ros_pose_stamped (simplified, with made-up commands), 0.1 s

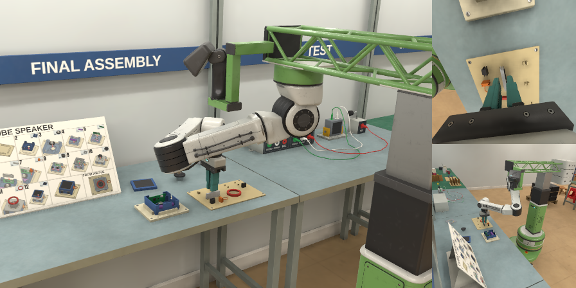R 671 52 51, 1 0 -100, 100 -1 1, 16. Base. Camera -605 937 732, 78 -55 -31, -57 -82 3
pose: {position: {x: 0.6715, y: 0.0518, z: 0.0513}, orientation: {x: 0.712, y: 0.702, z: 0.002, w: 0.003}}
gripper: {position: 0.0157}
base: {forward: 0.0000, left: 0.0000, turn_left: 0.000}

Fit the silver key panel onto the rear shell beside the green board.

pose: {position: {x: 0.6717, y: 0.0533, z: 0.0470}, orientation: {x: 0.712, y: 0.702, z: 0.002, w: 0.003}}
base: {forward: 0.0001, left: 0.0002, turn_left: 0.000}
